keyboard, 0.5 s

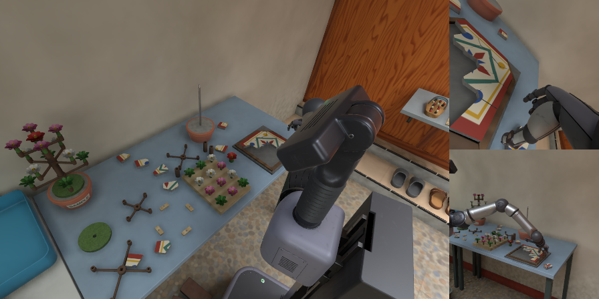R 415 800 975, -4 100 3, -52 -5 85, 45, tips 12 0 104, 13 79 105, 5 36 61, -8 34 54. Base. Camera 867, 3 69 72, 100 -5 0

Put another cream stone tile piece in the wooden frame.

> d32 f4 w12 k1 e7 l1 x1 ring 0 0 1
